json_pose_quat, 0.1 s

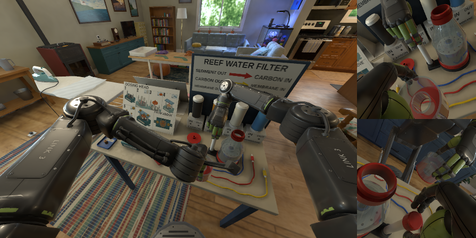R 497 -203 174, 0 1 -100, -89 47 0, 40, tips 15 19 124, 23 74 125, 6 75 125, -10 40 66, -21 39 60. L 327 -101 179, -3 -16 -99, -97 24 -1, 84, tips 15 1 124, 24 -98 126, 6 -98 125, -10 -43 56, -22 -42 51. Base. Head 0 42. Camera 97 -13 627, 75 0 -67, 0 -100 -1
{"right": {"position": [0.497, -0.203, 0.174], "rotation": [0.003, -0.517, 0.856, 0.001], "gripper": 0.040, "thumb": [0.015, 0.019, 0.124], "index": [0.023, 0.074, 0.125], "middle": [0.006, 0.075, 0.125], "ring": [-0.010, 0.040, 0.066], "little": [-0.021, 0.039, 0.060]}, "left": {"position": [0.327, -0.101, 0.179], "rotation": [0.062, 0.613, -0.786, 0.055], "gripper": 0.084, "thumb": [0.015, 0.001, 0.124], "index": [0.024, -0.098, 0.126], "middle": [0.006, -0.098, 0.125], "ring": [-0.010, -0.043, 0.056], "little": [-0.022, -0.042, 0.051]}, "base": [0.000, 0.000, 0.000], "head": [-0.001, 0.732]}

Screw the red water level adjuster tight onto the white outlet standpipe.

{"right": {"position": [0.498, -0.203, 0.175], "rotation": [0.003, -0.516, 0.856, 0.001], "ring": [-0.010, 0.040, 0.065]}, "left": {"gripper": 0.069, "thumb": [0.016, -0.014, 0.125], "index": [0.024, -0.090, 0.127], "middle": [0.006, -0.092, 0.125], "ring": [-0.010, -0.042, 0.057], "little": [-0.021, -0.042, 0.051]}}
